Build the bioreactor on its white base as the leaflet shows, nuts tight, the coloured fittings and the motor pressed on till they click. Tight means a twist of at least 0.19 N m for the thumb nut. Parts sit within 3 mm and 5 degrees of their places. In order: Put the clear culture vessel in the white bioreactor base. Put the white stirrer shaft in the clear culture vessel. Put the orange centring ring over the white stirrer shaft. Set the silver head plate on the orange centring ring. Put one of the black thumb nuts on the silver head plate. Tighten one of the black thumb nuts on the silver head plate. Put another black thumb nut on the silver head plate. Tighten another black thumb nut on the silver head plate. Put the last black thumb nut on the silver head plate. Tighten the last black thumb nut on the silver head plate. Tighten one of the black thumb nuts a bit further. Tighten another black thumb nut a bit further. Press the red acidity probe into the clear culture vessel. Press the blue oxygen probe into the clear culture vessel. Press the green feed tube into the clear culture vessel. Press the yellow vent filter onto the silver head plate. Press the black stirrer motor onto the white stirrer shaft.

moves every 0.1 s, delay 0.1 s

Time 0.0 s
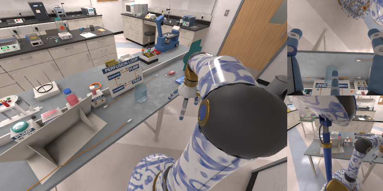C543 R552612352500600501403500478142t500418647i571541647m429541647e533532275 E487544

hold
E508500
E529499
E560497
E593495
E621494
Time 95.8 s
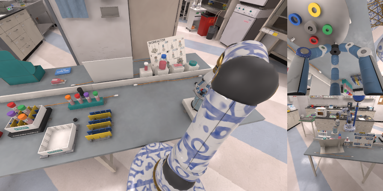C548 R586616364491599508427499432018t500482645i516508646m486508645e548536294 E488548

R500502500
R500503500
R500504500
R500504500
R500504500t501511495m511494495
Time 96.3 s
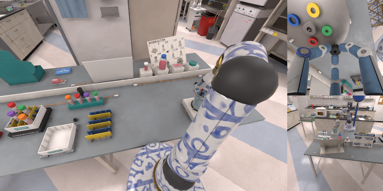C548 R586618364491599508427498432018t500482645i516508646m486508645e548536294 E488548

R500504500
R500504500
R500504500
hold
R500499500
hold
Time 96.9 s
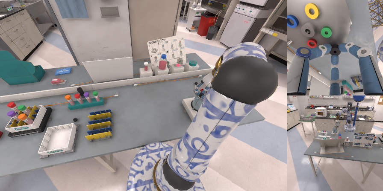C548 R586619364491599508427499432018t500482645i516508646m486508646e548536294 E488548

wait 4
R499500500t500506497i492494495m506497497
R499500500499499499500t500501500i499499500m501500500
R499501500497499497500t500499500i501500500m499500500
R499501501495500495500t500499500i501501500m499501500
R500501501495501494500t500499500m499501500
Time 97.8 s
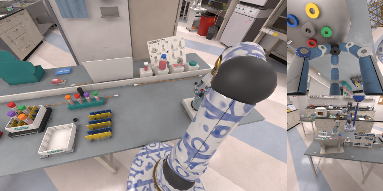C548 R586619364494600505427499431022t500480646i517509646m484508646e547536295 E488548

R500501501496500494500m499501500
R500500500497500496500
R500500500
R500500500500500500500
R500500500
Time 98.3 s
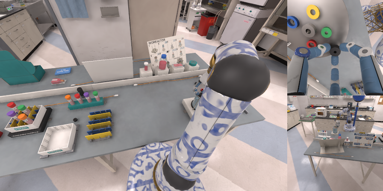C548 R586619364500600500427500432023t500480646i518509646m483509646e547536296 E488548

Rt500501501i498500501m502500501
R500500500500503500500t500503501i496499501m503499501
R500500500500509500500t500504500i496498500m504498500
R500500500500528500500t500502499i497498498m503498498
R500501500500548500500t500506497i491495495m509495495
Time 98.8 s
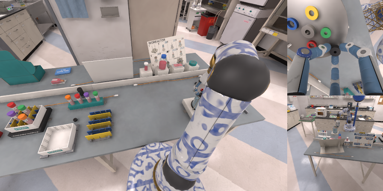C548 R586619364500600500420500441021t500481647i516509647m485509647e546536296 E488548

R500500500500557500500t500511494i485492491m514492491
R500500500499559500500t500513494i483492491m515491491
R500500500499559500500
R500499499500559500500
R500499499500559500500
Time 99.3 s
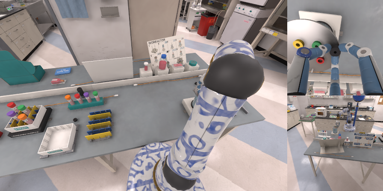C548 R586620364500600500409500542018t500482646i515508646m486508646e544537298 E488548

R499499500499559500500
R499499500499559500500
R499499499500559499500
R499499499500558499500
R499499500500558500500
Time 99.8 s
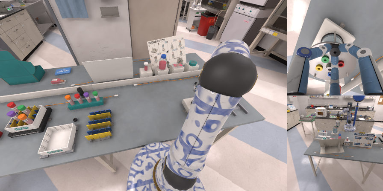C548 R586620364500600500497500600018t500482646i515509646m485507646e542537299 E488548

R499499500500559500500
R499499500500559500500
R499499500500558500500i485490492m516493492
R499499501500559500500
R499499501500559499500
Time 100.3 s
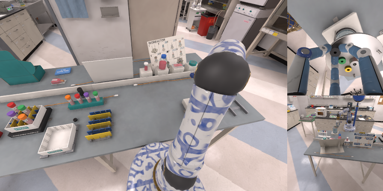C548 R586620364500600500588500548018t500483646i515509646m485508646e540537300 E488548

R499500501500558499500
R499500501500558500500
R500499501500559500500
R500499501500559500500
R500500501500559499500
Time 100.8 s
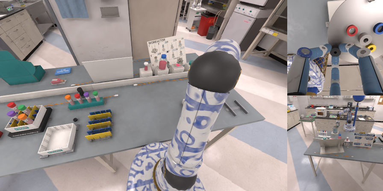C548 R586620364500600500582500443018t500483646i515509646m486509646e537537302 E488548

R500500501500559499500
R500499501500559500500
R500500500500558500500
R500500500499557500500i484490490m515491491
R500499500500548500500
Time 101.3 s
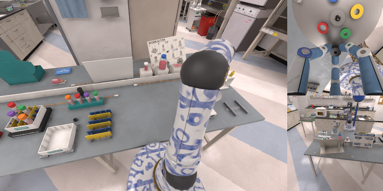C548 R586620364500600500476500403018t500483646i516508647m486508646e533539306 E488548

R501499500500538500500
R501500499499533500500e485508515
R501500500499527500500e475513523
R500499500500513499500
hold
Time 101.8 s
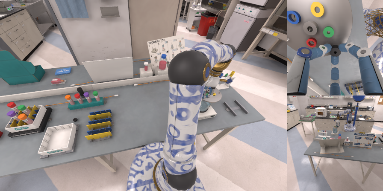C548 R586620364500600500430500429018t500483646i516508646m486508646e526542312 E488548

R501499500500500500500
hold
R500499500500499500500t500506497i490495495m508495496e497502503
R500499500500496500500t500501500i499499500m501499500e496503503
R500499500500484500500t500499500i501500500m499500500e498502502
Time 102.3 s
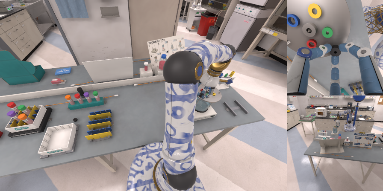C548 R586620364500600500430500428019t500482646i516509646m486508646e524543313 E488548

R500499500500462500500t500498500i501500500m499501500
R500500500500447500500i502500499m499501499
R501500499500441500500t500498499m499502499
R501500500500440500500t500499500
R500500500500441500500t500499500i501500500
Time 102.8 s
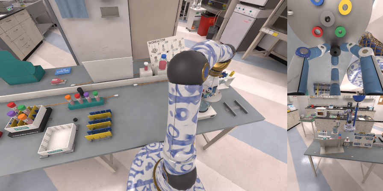C548 R586620364501600500506500400024t500480646i518510646m483509646e529540308 E488548

R500500499500441501500
R500500499500442501500
R500499500501441500500i500501500m499501500
R500499500501441500500t500499501m498501501
R500500500500441501500i501501501
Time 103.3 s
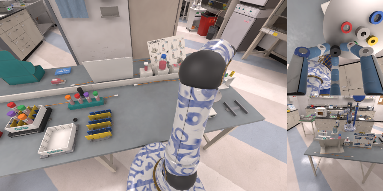C548 R586620364501600500592500461026t500479646i519510646m482511646e535538303 E488548

R500500500500441501500
R500500500500441500500
R500500500500441500500
R500500500500441501500
R501500500500441501500
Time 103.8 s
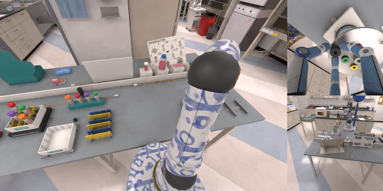C548 R586620364500600500576500565029t500478647i520511647m481511646e539537301 E488548

R500499500500441500500
R500499500501442500500
R500500500500441501500
R500500500500441501500
R500500501500441500500
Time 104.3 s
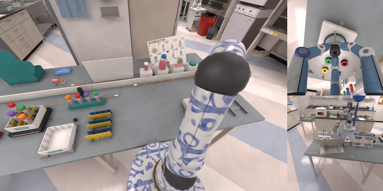C548 R586620364499600500475500597029t500478647i520511647m481511646e542537300 E488548

R500500500501441500500
R500500500500441500500
R500500500500441500500
R500500500500441500500
R500499499500441501500
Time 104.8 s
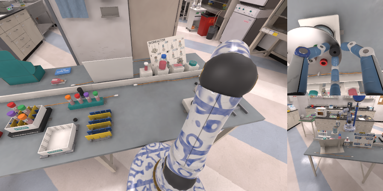C548 R586620364500600499400500510029t500478647i520511647m481511646e544537298 E488548

R500499500500441501500
R500500500501441500500
R500501500501452500500
R499500500500475500500
hold
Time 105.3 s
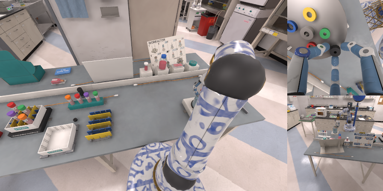C548 R586620364500600500428500430029t500478647i520511647m481511646e546536297 E488548

hold
hold
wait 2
R501500500
hold
hold
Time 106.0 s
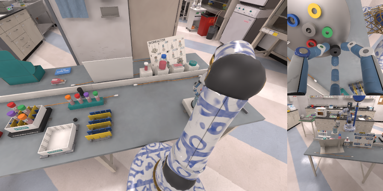C548 R586620364500600499429500429029t500478647i520511647m481511646e546537297 E488548

hold
R500500499500503500500t500506500i495497500m504498501
R500500499500509500500m504498501
R500500500500528500500t500506500i495497500m505497500
R500500500500548500500t500503499i498499499m502499499
